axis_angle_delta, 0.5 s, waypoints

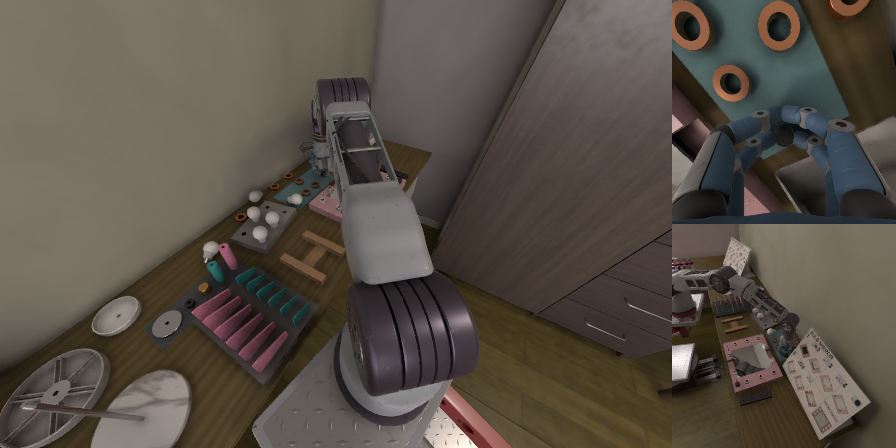R 938 -423 23, 3 8 -100, 95 -31 0, 0, tips 18 -8 142, 18 4 140, -18 17 146, -18 -17 146. Base. Camera 296 132 571, 49 -50 -72, -71 -70 0

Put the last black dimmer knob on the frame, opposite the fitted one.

position: -1.2 0.4 2.7; rotation: 0.00 0.01 1.00 2.3; gripper: 1.9; thumb: 0.0 -1.0 0.5; index: 0.0 1.3 0.6; middle: 0.0 0.1 0.1; ring: 0.0 -0.1 0.1
base: 0.0 0.0 0.0
